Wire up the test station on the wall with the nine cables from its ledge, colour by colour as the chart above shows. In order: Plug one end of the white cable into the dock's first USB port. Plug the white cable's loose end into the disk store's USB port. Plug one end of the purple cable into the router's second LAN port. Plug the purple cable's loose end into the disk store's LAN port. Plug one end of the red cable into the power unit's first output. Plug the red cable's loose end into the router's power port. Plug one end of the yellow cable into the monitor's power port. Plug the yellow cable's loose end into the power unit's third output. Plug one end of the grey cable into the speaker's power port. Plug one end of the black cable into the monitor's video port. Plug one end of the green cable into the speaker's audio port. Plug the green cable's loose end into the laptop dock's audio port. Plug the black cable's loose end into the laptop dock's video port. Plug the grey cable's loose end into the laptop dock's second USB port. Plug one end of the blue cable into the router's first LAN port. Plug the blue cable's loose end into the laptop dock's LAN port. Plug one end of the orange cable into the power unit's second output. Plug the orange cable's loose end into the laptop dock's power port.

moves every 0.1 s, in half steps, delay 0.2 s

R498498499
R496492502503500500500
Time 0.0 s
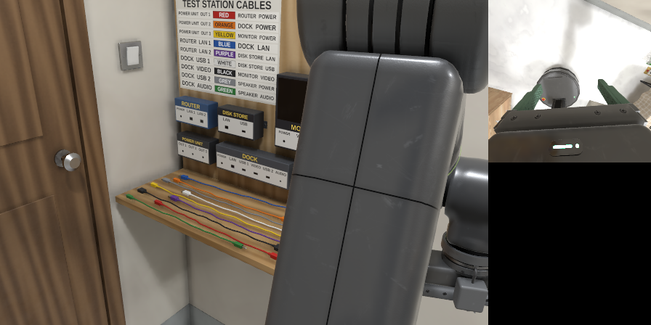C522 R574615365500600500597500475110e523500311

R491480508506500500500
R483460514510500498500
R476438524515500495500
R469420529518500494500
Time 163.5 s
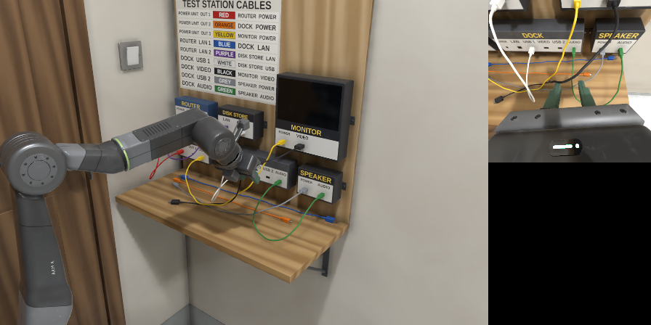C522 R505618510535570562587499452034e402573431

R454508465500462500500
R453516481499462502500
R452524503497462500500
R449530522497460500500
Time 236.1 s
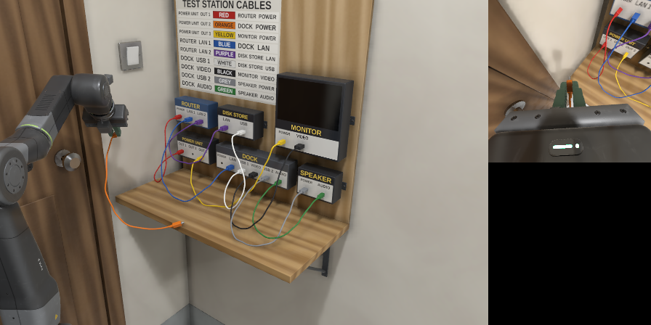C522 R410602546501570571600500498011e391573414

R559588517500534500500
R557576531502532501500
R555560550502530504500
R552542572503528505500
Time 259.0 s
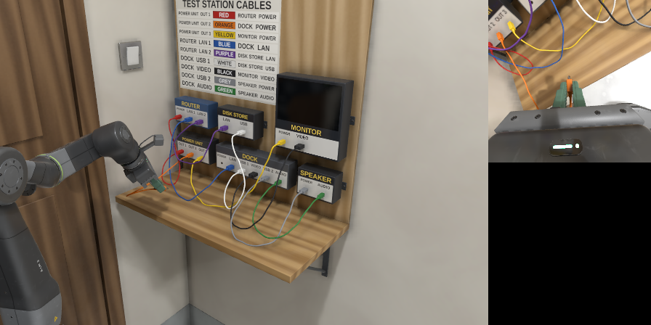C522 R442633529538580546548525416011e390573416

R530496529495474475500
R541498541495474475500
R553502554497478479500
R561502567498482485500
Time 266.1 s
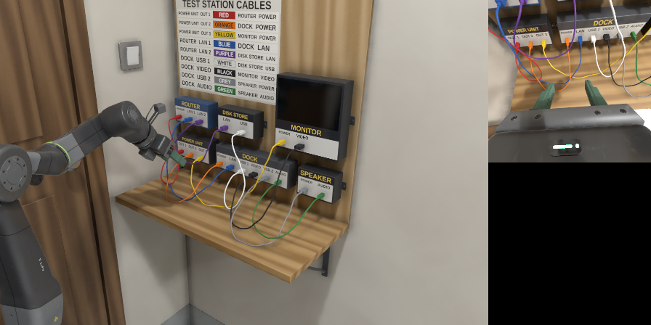C522 R451614536544570556579500438060e390573419

hold
hold
hold
hold
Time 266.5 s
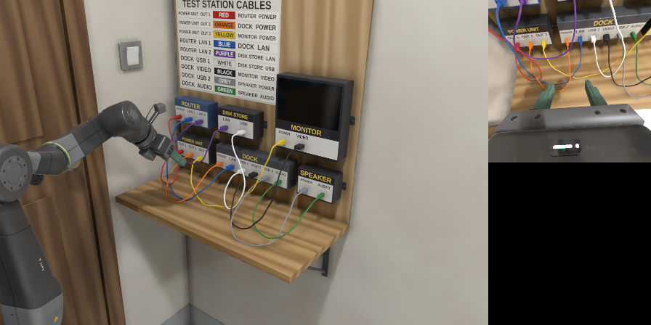C522 R451614536544570556579500438060e390573419

hold
hold
hold
hold
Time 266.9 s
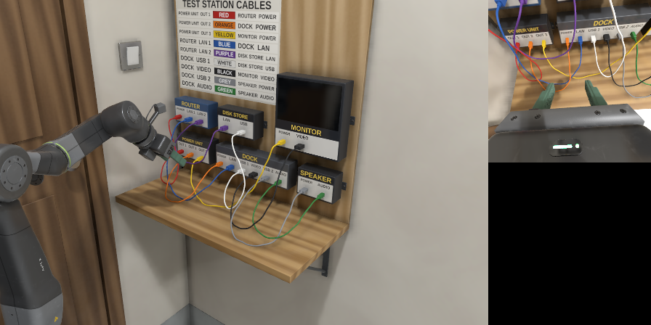C522 R451614536544570556579500438060e390573419

done
